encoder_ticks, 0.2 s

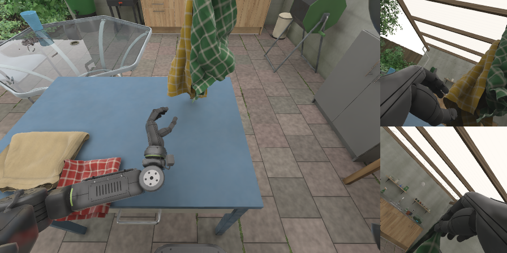R joints 126 11 -82 69 34 -79 65, 639 -29 1428, 80 -15 -58, 57 -10 81, 0, tips 15 39 105, 15 47 106, 3 36 105, -11 39 102, -23 40 92. L joints 34 38 -77 119 113 75 -19, 502 67 958, 82 -57 0, -50 -71 -49, 28, tips 13 -19 105, 18 -60 105, 3 -60 106, -10 -60 102, -23 -62 91. Torso joints 679. Base. Head 0 50. Camera 131 1 1344, 64 0 -77, 0 -100 0
3477,2168,1120,2838,2430,1150,2792,0,15,39,105,15,47,106,3,36,105,-11,39,102,-23,40,92,2431,2485,1176,3398,3333,2899,1835,28,13,-19,105,18,-60,105,3,-60,106,-10,-60,102,-23,-62,91,679,0,0,2048,2048,2616

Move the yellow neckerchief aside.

3477,2168,1120,2838,2430,1150,2792,1,14,57,97,16,31,101,4,34,103,-11,39,102,-23,40,92,2431,2485,1176,3398,3333,2899,1835,28,13,-19,104,18,-60,106,3,-60,106,-10,-60,102,-23,-62,91,679,0,0,2048,2048,2614
